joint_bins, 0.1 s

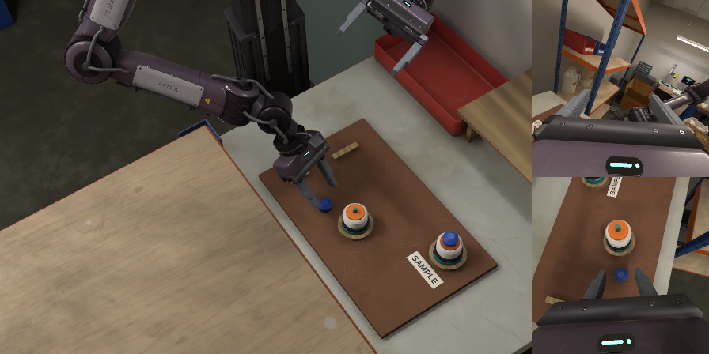R joints 2 40 -61 104 1 -45 -138, 359 -72 65, 45 24 -86, 47 -88 0, 52. L joints -37 0 20 136 -76 5 -149, 316 57 379, 48 -88 -7, -82 -47 31, 110. Torso joints 904. Base. Camera 1231 -412 1429, -57 15 -81, 38 92 -10

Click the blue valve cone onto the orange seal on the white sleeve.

128 128 127 127 129 129 128 120 128 128 128 128 128 128 128 255 128 128 128 128
